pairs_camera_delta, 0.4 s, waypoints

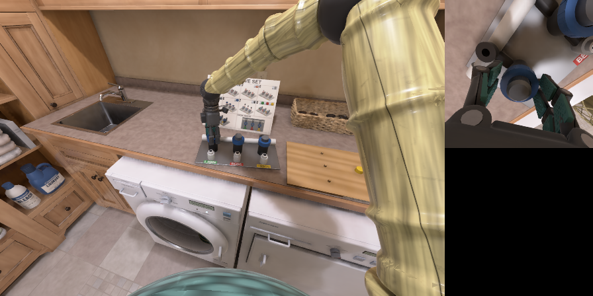R -47 -54 793, 0 77 64, 28 62 -74, 66. Base. Camera 559, 0 -76 -65

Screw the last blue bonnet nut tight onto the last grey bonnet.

position x=+1 y=-1 z=+1 rotation rx=+0.5 ry=-36.0 rz=-29.8 | base forward=+0 left=+0 turn_left=+0.0
